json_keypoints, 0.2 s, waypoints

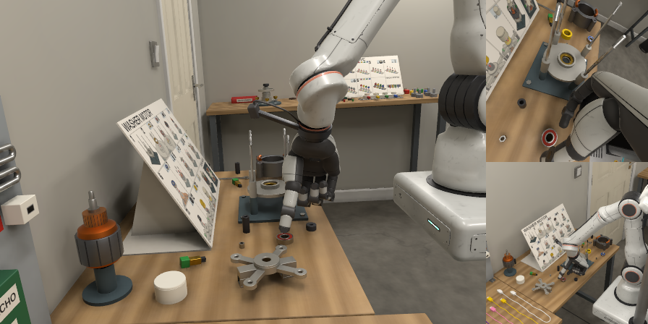R 442 27 828, 20 28 -94, -21 -93 -32, 43, tips 30 -7 177, 28 54 159, 9 62 106, -14 57 94, -30 55 86. Base. Camera 528 767 1165, 2 -96 -27, -100 0 -6
{"arm": {"points": [418.5, -5.7, 941.1, 448.8, 56.5, 838.1, 435.4, -1.9, 818.2], "thumb": [29.7, -6.6, 176.8], "index": [28.2, 54.0, 158.5], "middle": [8.9, 61.8, 105.5], "ring": [-14.1, 57.1, 93.6], "little": [-30.2, 55.2, 86.1]}, "base": [0.0, 0.0, 0.000]}

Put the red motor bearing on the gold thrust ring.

{"arm": {"points": [420.1, -4.0, 934.8, 450.5, 58.2, 831.8, 437.2, -0.5, 811.9], "thumb": [30.2, -6.0, 176.8], "index": [28.1, 53.8, 159.2], "middle": [8.9, 61.8, 105.4], "ring": [-13.9, 57.6, 94.1], "little": [-29.9, 55.2, 86.0]}, "base": [0.0, -0.1, 0.000]}
